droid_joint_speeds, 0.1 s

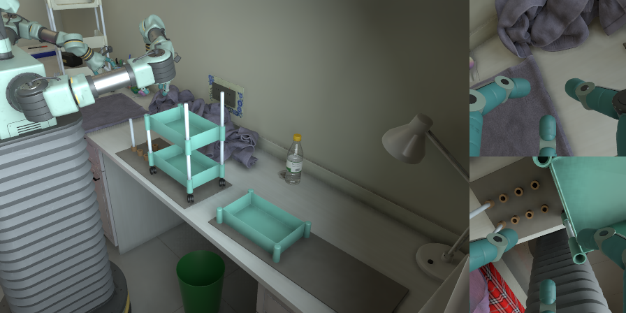R joints 100 22 -83 89 -125 125 -15, 515 -80 1132, 0 0 -100, -77 -64 0, 65, tips 0 -41 147, 35 20 147, -35 20 147. L joints 116 68 -121 128 -146 70 -38, 529 335 1074, 67 0 -75, 0 -100 0, 40, tips 0 28 147, 24 -14 146, -25 -14 146. Torso joints 424. Base. Camera -237 -1381 1699, 58 64 -51, 75 -66 2

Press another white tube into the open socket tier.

[-0.28, -0.49, 0.02, -0.42, -0.24, -0.15, 0.17, 0.54, 0.000, 0.000, 0.000, 0.000, 0.000, 0.000, 0.000, 0.000, 0.000, -0.01, -0.01, 0.00, 0.00, -0.02, 0.00, 0.01, 0.71, 0.000, 0.000, 0.000, 0.000, 0.000, 0.000, 0.000, 0.000, 0.000, 0.004, 0.000, 0.000, 0.00]
